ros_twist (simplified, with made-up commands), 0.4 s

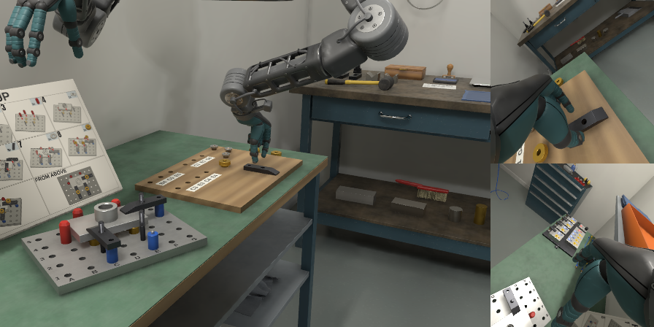R 635 -47 371, 0 0 -100, 100 0 0, 96, tips 15 -12 123, 21 106 124, 4 106 125, -13 107 122. L 104 126 62, 1 1 -100, 100 -7 1, 23, tips 15 -20 124, 15 -74 125, 6 -43 74, -10 -41 65. Base. Camera 1303 565 471, -88 -35 -32, -38 93 1

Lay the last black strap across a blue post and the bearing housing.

right_twist: {linear: {x: 0.000, y: 0.000, z: 0.000}, angular: {x: 0.00, y: 0.00, z: 0.00}}
right_gripper: {position: 0.096}
right_thumb: {thumb_x: 0.000, thumb_y: 0.000, thumb_z: 0.000}
right_index: {index_x: 0.000, index_y: 0.000, index_z: 0.000}
right_middle: {middle_x: 0.000, middle_y: 0.000, middle_z: 0.000}
right_ring: {ring_x: 0.000, ring_y: 0.000, ring_z: 0.000}
left_twist: {linear: {x: -0.013, y: 0.001, z: -0.067}, angular: {x: 0.00, y: 0.02, z: -0.03}}
left_gripper: {position: 0.016}
left_thumb: {thumb_x: 0.000, thumb_y: -0.013, thumb_z: 0.000}
left_index: {index_x: 0.000, index_y: 0.012, index_z: 0.000}
left_middle: {middle_x: 0.000, middle_y: 0.000, middle_z: 0.000}
left_ring: {ring_x: 0.000, ring_y: 0.000, ring_z: 0.000}
cmd_vel: {linear: {x: 0.000, y: 0.000}, angular: {z: 0.000}}
